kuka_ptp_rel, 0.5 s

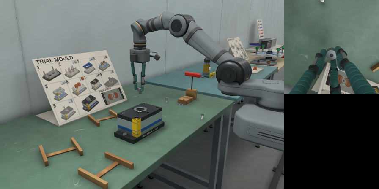R joints -13 14 47 55 -28 93 -99, 685 24 86, 1 0 -100, -94 33 -1, 29. Torso joints 698. Base. Camera -65 922 411, 60 -74 -30, -77 -63 -1

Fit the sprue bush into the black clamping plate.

PTP_REL {A1 -10.68, A2 2.81, A3 -15.89, A4 20.47, A5 2.40, A6 -5.86, A7 10.25}
GRIP(23.2)
